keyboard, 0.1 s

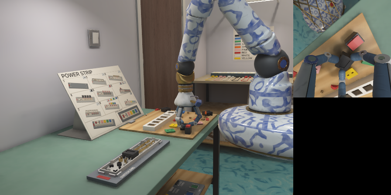R 151 327 1044, 0 100 0, -100 0 9, 37, tips 0 -17 133, 27 16 133, -27 15 133. Base. Camera 348, -1 19 98, 100 4 0

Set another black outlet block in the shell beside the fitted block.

> x17 thumb 0 2 -1 index -3 -1 -1 middle 3 -1 -1
